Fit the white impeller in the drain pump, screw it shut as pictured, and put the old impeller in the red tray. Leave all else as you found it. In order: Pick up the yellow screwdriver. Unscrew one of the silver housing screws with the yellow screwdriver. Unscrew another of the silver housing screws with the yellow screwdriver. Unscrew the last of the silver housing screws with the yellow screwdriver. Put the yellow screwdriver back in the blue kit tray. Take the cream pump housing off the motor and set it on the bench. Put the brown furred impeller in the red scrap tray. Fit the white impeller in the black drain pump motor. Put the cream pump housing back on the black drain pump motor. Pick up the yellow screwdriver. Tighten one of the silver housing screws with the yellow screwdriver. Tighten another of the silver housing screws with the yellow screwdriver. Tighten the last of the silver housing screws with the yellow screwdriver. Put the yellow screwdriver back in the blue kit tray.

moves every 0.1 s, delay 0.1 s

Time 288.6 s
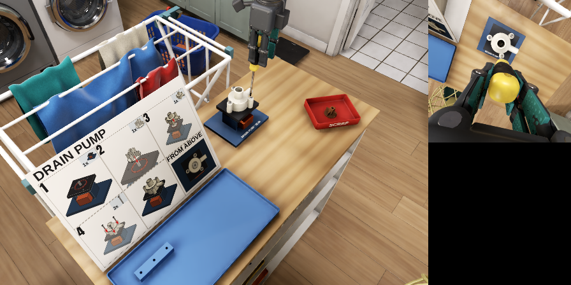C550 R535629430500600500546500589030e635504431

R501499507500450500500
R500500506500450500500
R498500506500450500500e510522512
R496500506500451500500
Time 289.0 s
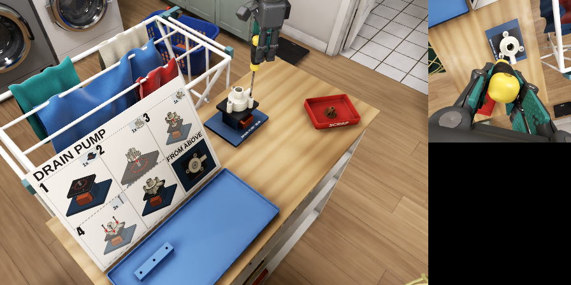C550 R536629433500600500470500596030e641513437

R495500506500451500500
R494500504500450500500
R494500503500450500500
R493499501501450500500
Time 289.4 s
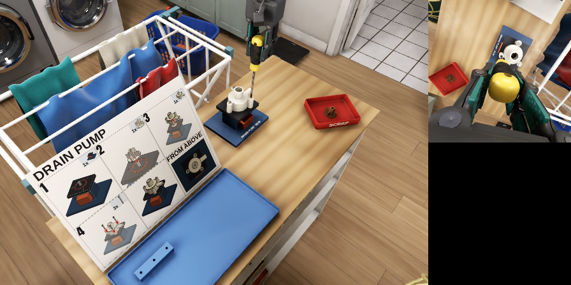C550 R534629436500600499413500549030e643521441

R493499500501450500500
R492500499500449500500
R492500498500451500500
R495500498500469500500
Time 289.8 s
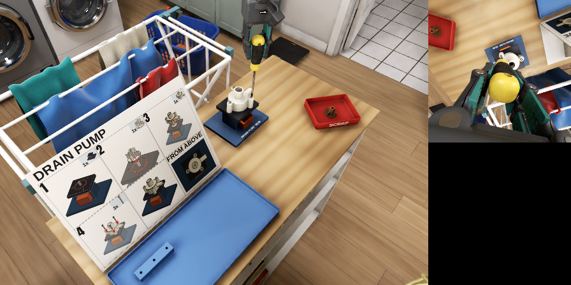C550 R531629437500600500404500473030e642526442

R498500499500489500500
R500499499500498500500
hold
hold
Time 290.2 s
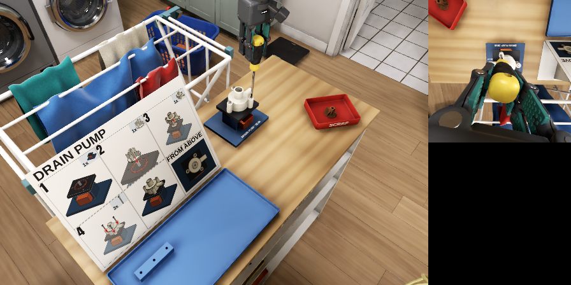C550 R529630436500600500415500448030e641528443

R499500500
R499501500
R499504500
R500507500
